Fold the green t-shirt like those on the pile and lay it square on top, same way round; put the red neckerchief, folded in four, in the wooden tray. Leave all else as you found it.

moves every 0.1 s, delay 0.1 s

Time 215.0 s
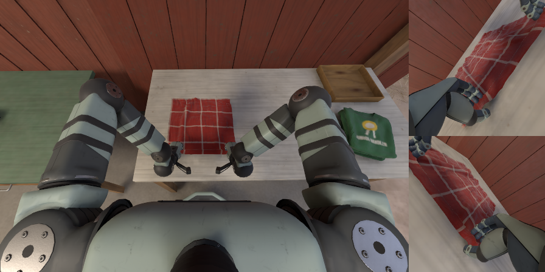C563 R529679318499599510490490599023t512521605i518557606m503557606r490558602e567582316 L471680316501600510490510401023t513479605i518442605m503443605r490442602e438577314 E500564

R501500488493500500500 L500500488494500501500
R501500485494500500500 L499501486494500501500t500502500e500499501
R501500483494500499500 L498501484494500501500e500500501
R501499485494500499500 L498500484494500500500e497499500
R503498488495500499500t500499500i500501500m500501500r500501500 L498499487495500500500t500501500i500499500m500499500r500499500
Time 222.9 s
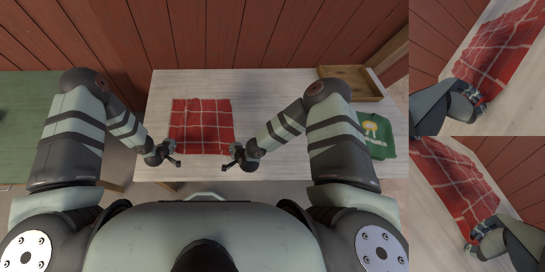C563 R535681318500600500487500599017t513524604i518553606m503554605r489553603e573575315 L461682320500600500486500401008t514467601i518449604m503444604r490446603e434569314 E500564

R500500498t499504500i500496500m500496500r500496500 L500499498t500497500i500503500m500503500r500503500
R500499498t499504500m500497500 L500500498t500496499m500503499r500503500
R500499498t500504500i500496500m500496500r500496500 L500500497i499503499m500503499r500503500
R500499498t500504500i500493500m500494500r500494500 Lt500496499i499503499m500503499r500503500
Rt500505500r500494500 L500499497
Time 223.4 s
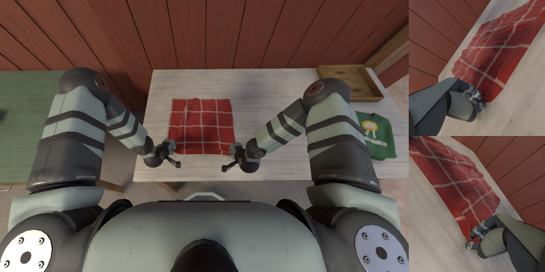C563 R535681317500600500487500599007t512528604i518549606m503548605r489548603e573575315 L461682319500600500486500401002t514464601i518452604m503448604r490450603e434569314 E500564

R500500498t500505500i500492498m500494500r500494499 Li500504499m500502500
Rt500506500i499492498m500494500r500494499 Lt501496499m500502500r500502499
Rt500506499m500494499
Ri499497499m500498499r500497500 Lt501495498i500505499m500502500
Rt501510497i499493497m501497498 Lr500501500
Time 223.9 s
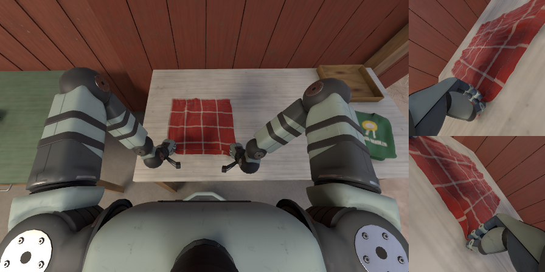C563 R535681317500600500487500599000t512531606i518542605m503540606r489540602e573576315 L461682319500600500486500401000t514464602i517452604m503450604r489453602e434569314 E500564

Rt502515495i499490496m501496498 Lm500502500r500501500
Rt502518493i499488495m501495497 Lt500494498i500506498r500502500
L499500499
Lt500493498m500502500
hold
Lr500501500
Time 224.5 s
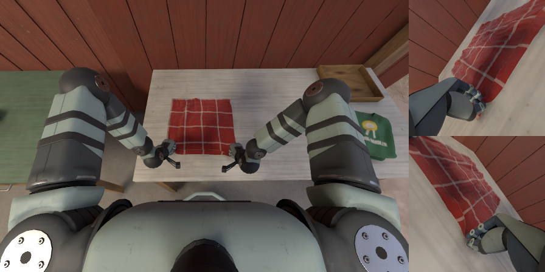C563 R535681317500600500487500599000t512534605i522540605m504540605r489538602e573576315 L461682319500600500486500401000t514464602i518452605m503452605r489455602e434569314 E500564

Lt500492497i499507498m500502499
R500498500500501500500 L500498500
R500493502 L500493501500498500500r500501500
R500488504500501500500i495492496 L499488503501497500500m500502499
R500485507500502500500 L499485505501497500500t501492497r500501500
R500484508500503499500 L499484506500497500500
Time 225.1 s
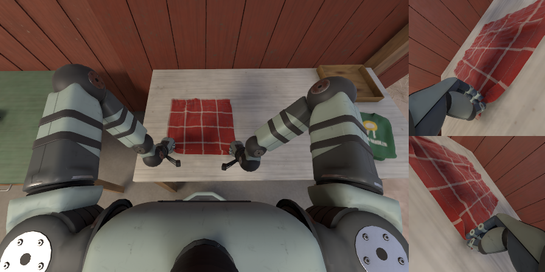C563 R535677318500600500489500599000t512534605i522540605m504540605r489538602e574574315 L461678320500600501489501401000t513464602i517453605m503452604r489455602e433567313 E500564

R500483510i495491496 L499482508500496501500
R500482511500502500500 L498481509500496501500
R501482513500502500500 L498481510500497500500
R500481514500502500500i498489495 L499481512500497500500
R500481516 L499481515500496500500
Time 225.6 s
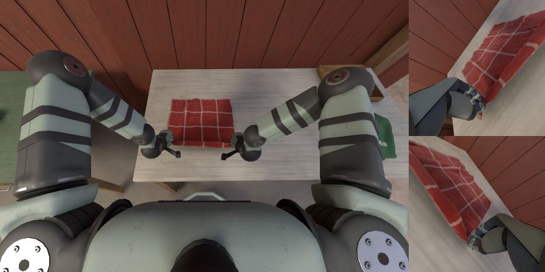C563 R535668325500600500493500600000t511534604i518541605m503540605r489538602e576567314 L460669325500600500495500400000t513464603i517453605m503453604r489456602e430558311 E500564

R500481517500501500500e506484496 L499481516500496500500m501502500
R499481519500502500500e505486496 L499480517500497500500
R500481519i495492496 L499480518500497501500r500501500
R500481519501502500500 L499481518501497500500t501491497m500502499
R500481519 L500481517501497500500i500507498
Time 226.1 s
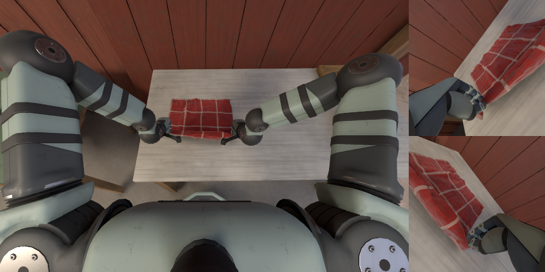C563 R535658335500600500496501600000t511534604i520540605m504540605r489538602e579558312 L459659335500600500502500400000t513464603i517453605m504453605r489456602e430548309 E500564

R499481519500502500500i498490496 L499481517500497500500
R499482518 L499482516i500508497m500502499
R500483518500501499500 L499482516500499500500r500501500
R500484517500501500500 L500483516500498500500
R499484516500502500500 L500484515
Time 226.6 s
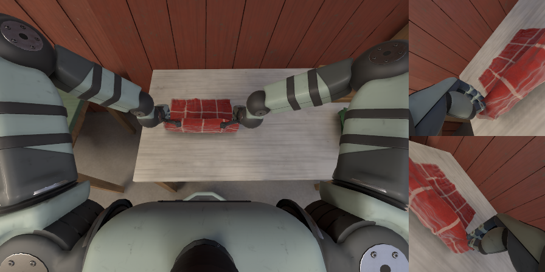C563 R534648346501600500499500600000t511534604i520540605m503540605r489538602e579550310 L459649345500600500506500400000t513464603i518453605m504454604r489457602e430540305 E500564

R500486515 L500486514500499500500
R500487514501501500500 L499487514
R500488513501501500500 L499488512500499500500
R499489511500501500500 L500489510
R499492508 L500491508501499500500
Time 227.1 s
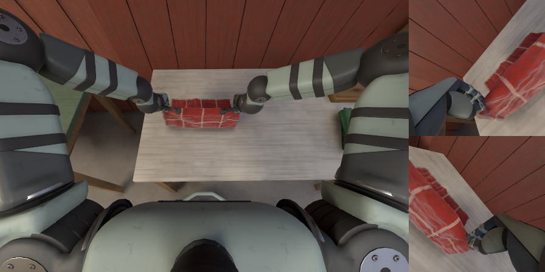C563 R534641355500600500502500600000t511534604i520540605m503540605r489538602e579546309 L458642353500600500508500400000t513464603i518453605m504454604r489458602e430536303 E500564

R500495504 L500495504
hold
hold
hold
hold
Le498503501
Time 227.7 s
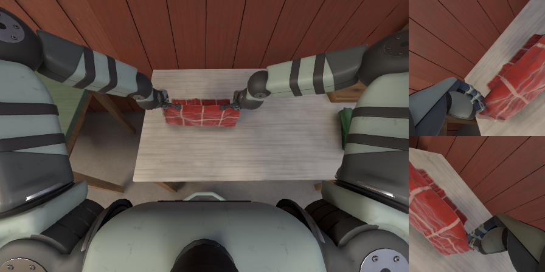C563 R534640356500600500502500600000t511534604i520540605m503540605r489538602e578545308 L458640355500600501509501400000t513464603i518453605m504454604r489458602e430535302 E500564

R500499499e502504500 L500499499
Re502505499 Le499504499
Re501505498 Le499504497
Re501505497 L500498498e499504496
Re501506497 Le499505494
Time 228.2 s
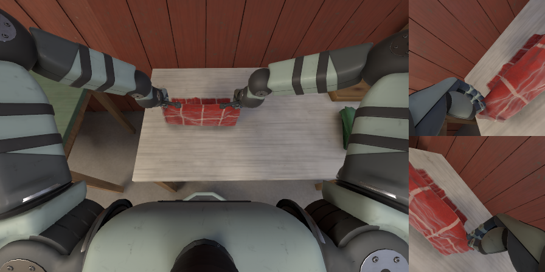C563 R534637356500600500502500600000t511534604i520540605m503540605r489538602e579544308 L458638354500600501508501400000t513464603i518453605m504454604r489458602e430533301 E500564

Re501507495 Le498507493
Re501508495 Le498508492
Re501509494 Le498508492
Re501509494 Le499509491
Re501510493 Le499509491
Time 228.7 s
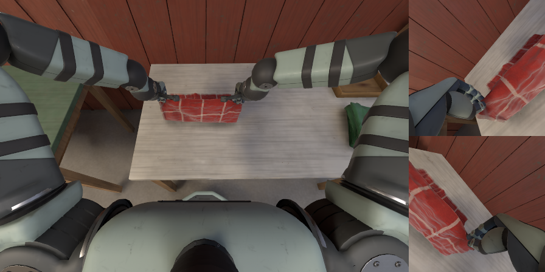C563 R534628357500600500502500600000t511534604i520540605m503540605r489538602e580538305 L458628355500600501508501400000t513464603i518453605m504454604r489458602e428527297 E500564

Re501510493 Le499510491
Re501511494 Le498511491
Re501511494 Le498511491
Re500511494 Le499511491
Re500511494 Le499511491
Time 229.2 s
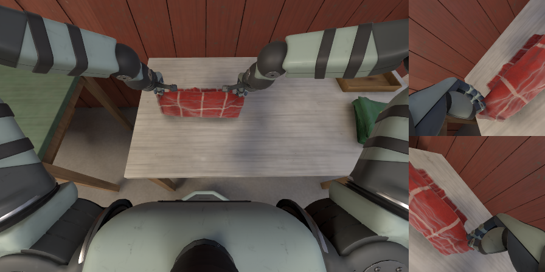C563 R534617357500600500502500600000t511534604i520540605m503540605r489538602e581532301 L458617355500600501508501400000t513464603i518453605m504454604r489458602e427521291 E500564

Re500511494 Le499511492
Re500509495 L500499498e500510493
R500500499e499508497 Le500508495
Re499506499 L500500499e501507498
Le501505500
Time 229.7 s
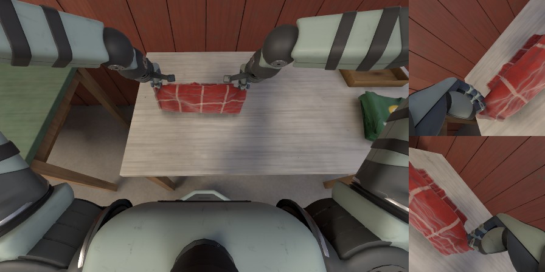C563 R534608357500600500502500600000t511534604i520540605m503540605r489538602e582528297 L458609355500600501508501400000t513464603i518453605m504454604r489458602e427517286 E500564

hold
hold
hold
R500500500 L500501499
R500502503 L500502503
R500504507 L500503508
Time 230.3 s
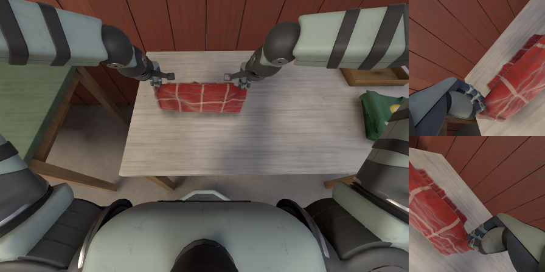C563 R534607357500600500502500600000t511534604i520540605m503540605r489538602e582528297 L458608355500600501508501400000t513464603i518453605m504454604r489458602e427517286 E500564

R500505511 L500505511499499500500
R500506512 L500506512
R499507512 L500506513
R499507513 L499507513
R499508514 L499508514
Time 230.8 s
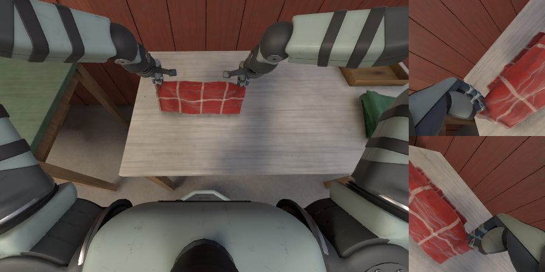C563 R534611363500600499502501600000t511534604i520540605m503540605r489538602e580531300 L458611361500600500509500400000t513464603i518453605m504454604r489458602e429520290 E500564

R500510515 L500509515
R500511516 L501510516
R500511516501500500500 L500511516
R500512515 L500512515
R499513515 L500513515
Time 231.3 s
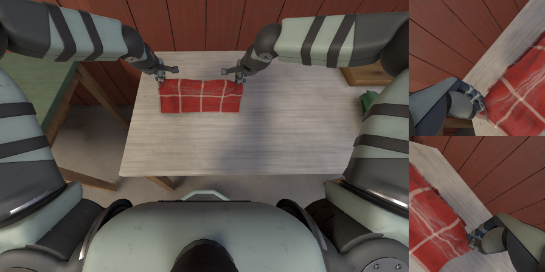C563 R533616372500600500502500600000t511534604i520540605m503540605r489538602e576536304 L458617370500600499509499400000t513464603i518453605m504454604r489458602e431526296 E500564

R499514515 L499514515
R499515515500499501500 L500515516
R499515515 L500515515
R500516514 L500516514
R499516513501499500500 L500516514
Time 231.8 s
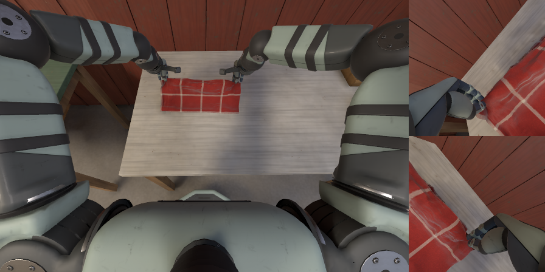C563 R533624381500600500501500600000t511534604i520540605m503540605r489538602e572543309 L457625379500600499509499400000t513464603i518453605m504454604r489458602e435534303 E500564

R499515513 L500515514500501500500
R500515512 L500515513
R499515511500499500500 L501515512501501500500
R500515511 L501515511
R499514510 L501515510
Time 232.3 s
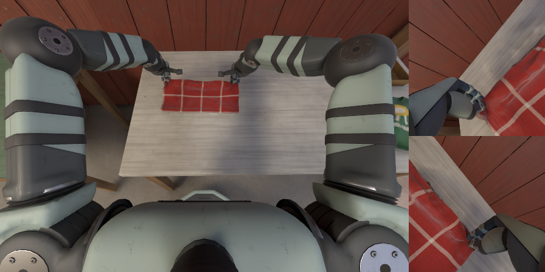C563 R532634389500600500499500600000t511534604i520540605m503540605r489538602e566552314 L457635388500600500508500400000t513464603i518453605m504454604r489458602e439546309 E500564

R500514509 L500514509
R500513508501499500500 L500513508500501500500
R500513506 L500512507
R499512505500499500500 L500512505
R499510505500499500500 L500510504
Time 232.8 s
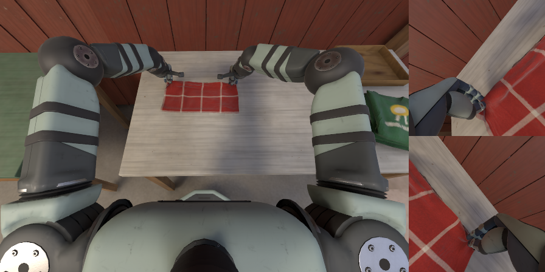C563 R532641394500600500499500600000t511534604i520540605m503540605r489538602e563558315 L457642392500600499507499400000t513464603i518453605m504454604r489458602e441553312 E500564

R499508504 L500509504
R500504501
hold
hold
hold
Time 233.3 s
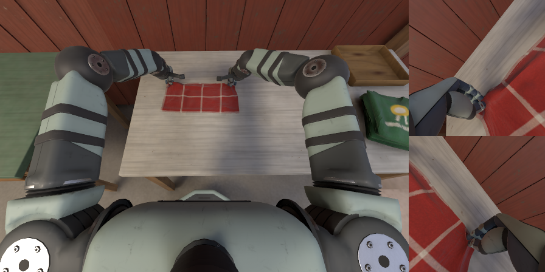C563 R532645396500600500498500600000t511534604i520540605m503540605r489538602e561562316 L457646394500600500507500400000t513464603i518453605m504454604r489458602e442557313 E500564

hold
R500500499500499500500
R500500500t503513495i497493497m500496498r500501500 L500500500t500493497i499507497m500501500r500499500
R500500501t503504498i498500499m500503499r500507501 L501500501t500500499i500502499m500497501r500495500
R499500502t502494500i499510501m500511500r500511501 L501500502t499508501i500496500m500493501r500493500
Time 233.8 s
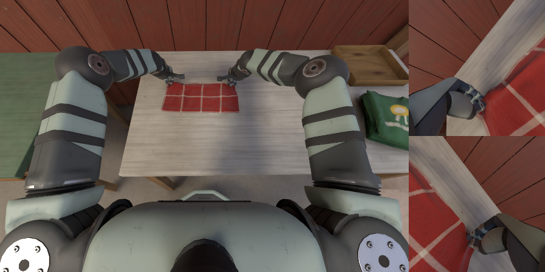C563 R532645396500600500497500600000t511534604i520540605m503540605r489539602e561562316 L457646395500600500507500400000t513464603i518452605m504454604r489458602e442557313 E500564

R499501502t502491500i499513501r500513501 L500501502t499511502i500494500m500492501r500490500
R500501504t503490500i499515500m500511500r501508499 L500501504t499512502i500493501
R501500508t501494500i499509499m500506500r500506499 L499500508t500507501i500496500r500494500
R501500510i500503499m500503500 L499500510t500503500i500499500
R501500511 L499499511r500499500
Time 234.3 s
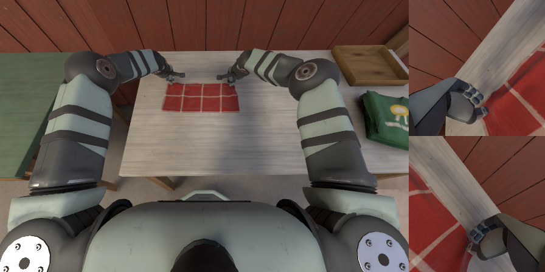C563 R531646399500600500497500600016t512525604i518554605m503553605r490552602e558565317 L457647398500600500507500400016t512475604i518446605m504447605r489447602e444561314 E500564

R502500512i500499500 L499498512
R501498511500500500500 L499498511
R501495509501500500500t500499500i500502500m500502500r500502500 L499496508502500499500t500502500i500498500m500498500r500498500
R500491506503500500500 L500492506504500499500
R500485501504498500500t500496500i500505500m500504500r500505500 L499484502504500500500t500504500i500496500m500496500r500496500
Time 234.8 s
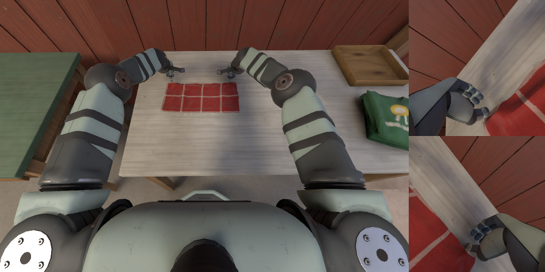C563 R532646406500600500497500600017t513524604i518554605m503554605r489554602e551572317 L456647404500600500507500400017t512476604i518446605m504446605r489446602e448568315 E500564

R502477497503495500500 L499476497503500500500i500496500m500496500r500496500
R505470492502493500500t500496500m500503500r500504500 L498470491t500503500
R506467487500491500500t500495500i500504500m500504500r500504500e522475497 L497467486500500501500t500504500i500495500m500496500r500495500
R506467483498488500500 L496467481498500501500i500497500r500497500
R508470479496487500500t500495500i500505500m500505500r500504500 L495469476496500500500t500505500i500495500m500495500r500495500
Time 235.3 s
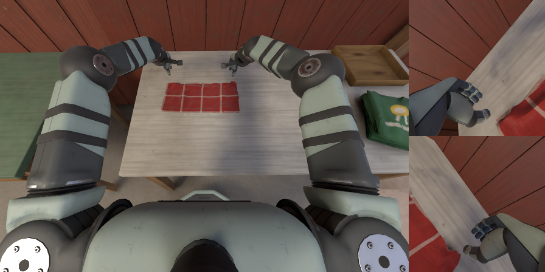C563 R533633405500600504486496599027t512520604i518559605m503559605r489560602e560560316 L456634403500600505507505400026t512480604i518441605m504441605r489440602e444555313 E500564

R508475478496488499500 L496474475496500500500i500497500m500497500r500497500
R507482479498489500500 L496482478e488481491
R505490485500492500500 L498490485
R503496493 L499496493
hold
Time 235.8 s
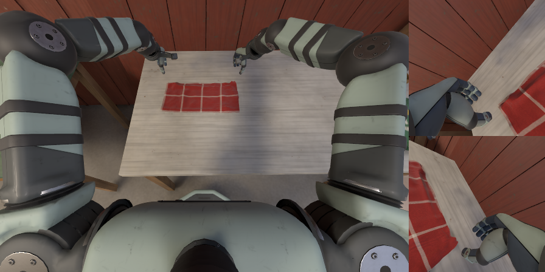C563 R537621395500600500466500594036t512515604i518564605m503564605r489564602e572548311 L454622392500600500507500400035t512485604i518436605m504437605r489436602e437540307 E500564

hold
hold
B502497504
B508488517
B517476534
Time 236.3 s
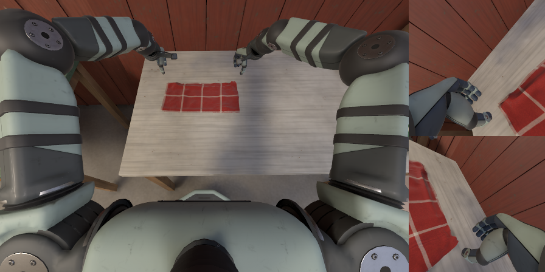C563 R537621395500600500466500594036t512515604i518564605m503564605r489564602e573547311 L454622392500600500507500400036t512485604i518436605m504437605r489436602e437540307 E500564

B526465549
B532458559
B534455564
B532457562
B528463555
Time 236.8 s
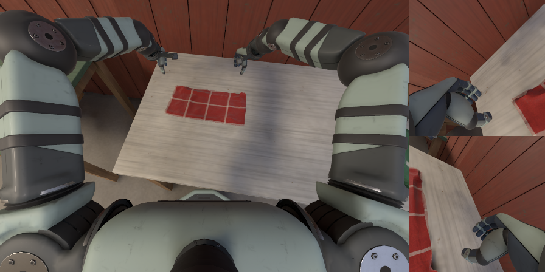C563 R537622395500600500466500594036t512515604i518564605m503564605r489564602e572548314 L454622392499600500507500400036t512485604i518436605m504437605r489436602e437540306 E500564

R497496496500500500500 B522471542
L497499497500500499500 B513482526
hold
R499498497 L498498496
hold
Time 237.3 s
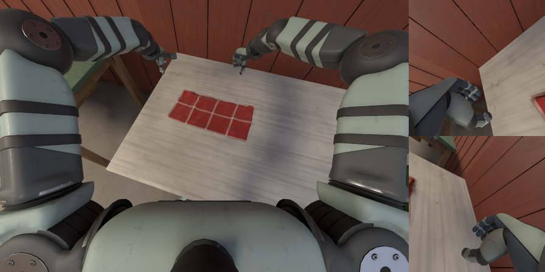C564 R536622394500600499466501594036t512515604i518564605m503564605r489564602e571547309 L454622391500600499507499400036t512485604i518436605m504437605r489436602e435540305 E500564

hold
hold
hold
hold
hold
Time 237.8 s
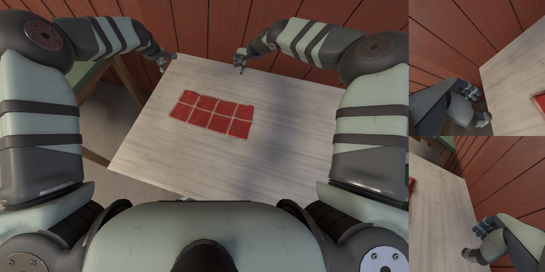C563 R537622395500600500466500594036t512515604i518564605m503564605r489564602e572548311 L454622392500600500507500400036t512485604i518436605m504437605r489436602e437540306 E500564

hold
hold
R496500499500499500500 L499500496500503500500
R492500499500498500500 L499500494500507500500
R489499498500497500500 L498499492501509500500
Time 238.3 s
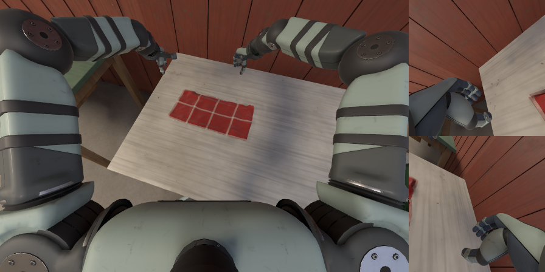C563 R537622395500600500465500594036t512515604i518564605m503564605r489564602e572548311 L454622391500600500505500400036t512485604i518436605m504437605r489436602e436540306 E500564

R487499498500496500500 L497499491501509500500
R487499498500496500500 L498499491500510500500
R487500498500496500500 L498500491500511500500
R485500498500496500500 L499500489500512500500
R485500498500496500500 L499500489501513500500
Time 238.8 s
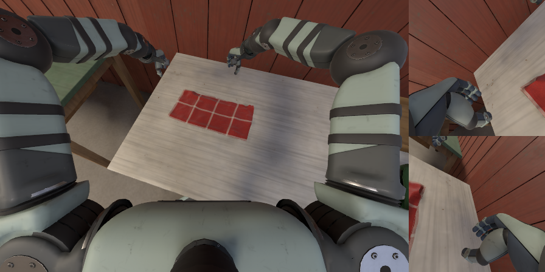C563 R530622395500600499459501591036t512515604i518564605m503564605r489564602e569548312 L453622387500600500487500401036t512485604i518436605m504437605r489436602e430538304 E500564

R484500497500496500500 L499501488501513499500
R483500497500495500500 L499501487500514499500
R482500497500495500500 L499501487500514500500
R482500497500495500500 L500501488501515500500
R482501497500495500500 L500502487501515500500
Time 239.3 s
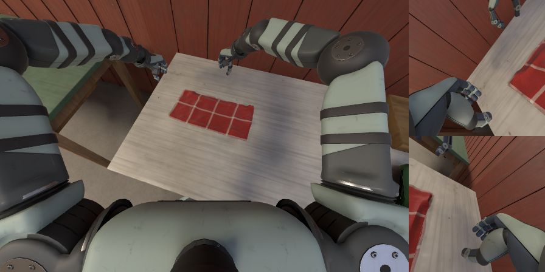C563 R521622394500600499451501587036t512515604i518564605m503564605r489564602e564549313 L453623381501600501462502408036t512485604i518436605m504437605r489436602e423536301 E500564

R481501496500495500500 L501502486500516500500
R481501496500494500500 L501502486500516500500
R480501495500494500500 L501502486500516500500
R480501495500495500500 L502502486501516500500
R480501495500494500500 L503502487501516500500
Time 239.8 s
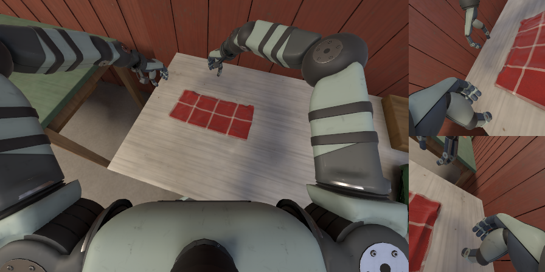C563 R509623392501600499441501581036t512515604i518564605m503564605r489564602e556551314 L454624374502600502434503425036t512485604i518436605m504437605r489436602e418537298 E500564

R480502495500493500500 L503503487500516500500
R481502495500493500500 L503503486500517499500
R480503494499492500500 L504503485500517499500
R479503493500492499500 L505504485500516499500
R478505492500492499500 L506505484500515499500
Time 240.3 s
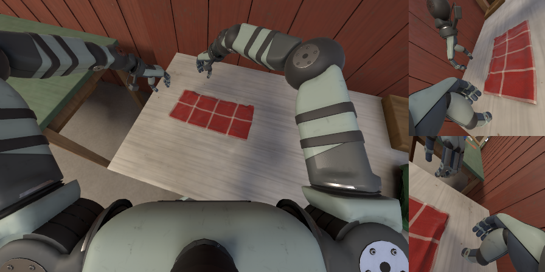C563 R499624390501600498432502573036t512515604i518564605m503564605r489564602e550553315 L455626367504600502415504447036t512485604i518436605m504437605r489436602e416538298 E500564

R478506491500491500500 L507505484500515500500
R479507491500491500500 L507506485500516500500
R481507493499492500500 L508506486500515499500
R482508493499492500500 L507507486500514499500
R483509493500492499500 L506508487500514500500
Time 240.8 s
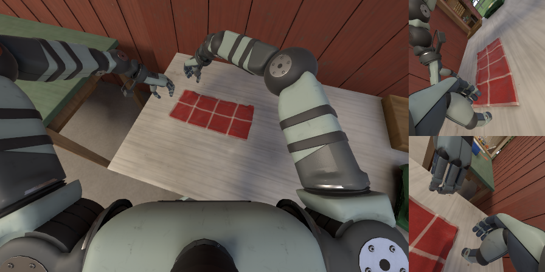C563 R486628386503600498421504561036t512515604i518564605m503564605r489564602e541558315 L459629360506600501404506474036t512485604i518436605m504437605r489436602e417540300 E500564

R485509494500493499500 L506508489500514500500
R488509495500493500500 L506509491500513499500
R490510496500494500500 L505509492500512500500
R492510497500495500500 L504510493500510500500
R494512497500496500500 L503512495500508500500
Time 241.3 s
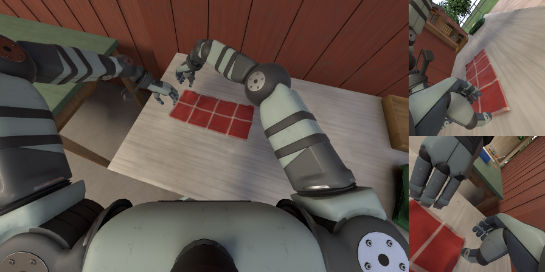C563 R478634384505600498414505550036t512515604i518564605m503564605r489564602e534566314 L462635354507600500400507499036t512485604i518436605m504437605r489436602e420544303 E500564

R495515497500497500500 L503515496500507500500
R496517498 L502517497501505500500
R498515498500499500500 L502516497500504500500
R499508497e490530491 L502509498
hold
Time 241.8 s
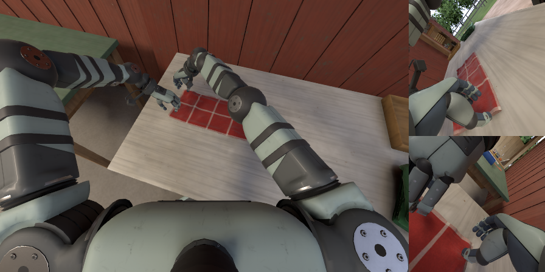C563 R475642384505600497411506545036t512515604i518564605m503564605r489564602e526581310 L463643353507600499401507511036t512485604i518436605m504437605r489436602e422551306 E500564

L501499498
R503498496
hold
hold
L501499499
hold
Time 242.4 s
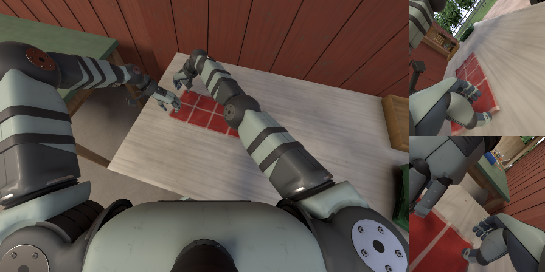C563 R474643384505600497411506545036t512515604i518564605m503564605r489564602e525584309 L463644353507600499401507511036t512485604i518436605m504437605r489436602e423551307 E500564

L502498499
hold
L501499499
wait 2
R503500496e504496503 L501501499
R503502495e507492505 L501503499
